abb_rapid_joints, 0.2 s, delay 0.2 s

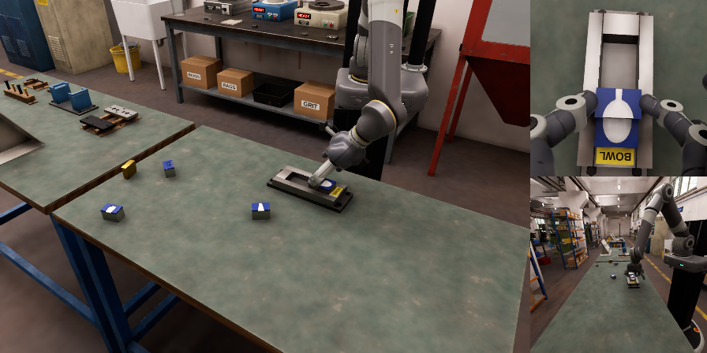R joints 8 33 11 123 148 -61 81, 441 -131 74, -21 -52 -83, -92 38 0, 43, tips 0 -34 176, 30 95 176, 0 32 178, -30 95 176. Torso joints 804. Camera 1383 -95 708, -81 -17 -56, -19 98 -2
MoveAbsJ [7.9,33.0,10.7,123.0,147.9,-61.2,80.9], vmax, fine, tool0;
g_MoveTo 43.1;
Set_thumb [0.0,-34.3,175.6];
Set_index [30.3,95.3,176.2];
Set_middle [0.0,32.0,178.1];
Set_ring [-30.3,95.0,176.3];
Set_torso [804.1];

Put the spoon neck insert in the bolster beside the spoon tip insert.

MoveAbsJ [7.3,34.7,10.3,122.8,146.7,-60.0,82.0], vmax, fine, tool0;
g_MoveTo 28.1;
Set_thumb [0.0,-10.1,167.0];
Set_index [30.3,94.9,176.4];
Set_middle [0.0,-5.2,163.2];
Set_ring [-30.3,95.5,176.0];
